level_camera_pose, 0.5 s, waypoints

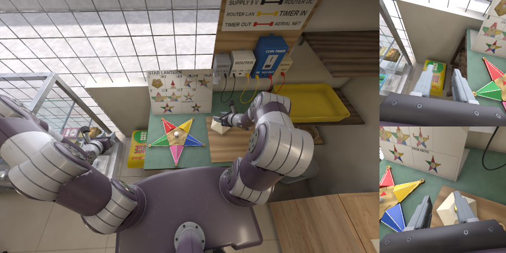R 176 742 503, -41 68 61, 83 0 56, 46. L -417 682 347, -5 62 78, 100 0 7, 40. Base. Camera 883, 0 86 50, 100 0 0
R544685376459568561583500556046 L396671337495562578600500507040 B500500500

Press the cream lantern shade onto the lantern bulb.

R551692378465561571589500545046
